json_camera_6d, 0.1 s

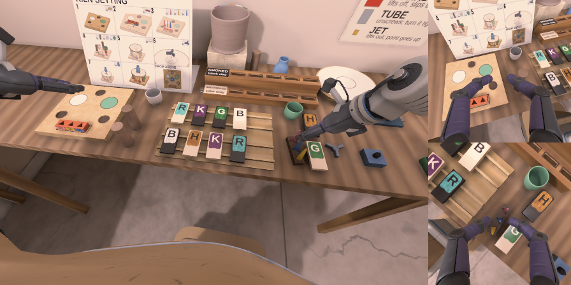R 248 -26 479, -20 22 95, 86 -42 28, 31, tips 0 -24 146, 0 24 147. L -356 -141 447, 26 -20 95, 94 29 -20, 25, tips 0 21 146, 0 -21 146. Base. Camera 480, 0 -56 -83
{"right": {"position": [0.248, -0.026, 0.479], "rotation": [-0.465, -0.879, 0.106, 0.861, -0.422, 0.284], "gripper": 0.031, "thumb": [0.000, -0.024, 0.146], "index": [0.000, 0.024, 0.147]}, "left": {"position": [-0.356, -0.141, 0.447], "rotation": [0.235, -0.937, -0.259, 0.936, 0.290, -0.198], "gripper": 0.025, "thumb": [0.000, 0.021, 0.146], "index": [0.000, -0.021, 0.146]}, "base": [0.000, 0.000, 0.000]}

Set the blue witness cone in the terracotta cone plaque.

{"right": {"position": [0.249, -0.023, 0.487], "rotation": [-0.471, -0.876, 0.104, 0.857, -0.427, 0.288], "gripper": 0.027, "thumb": [0.000, -0.022, 0.146], "index": [0.000, 0.021, 0.146]}, "left": {"position": [-0.357, -0.141, 0.447], "rotation": [0.235, -0.937, -0.259, 0.936, 0.290, -0.199], "gripper": 0.026, "thumb": [0.000, 0.021, 0.146], "index": [0.000, -0.021, 0.146]}, "base": [0.000, 0.000, 0.000]}
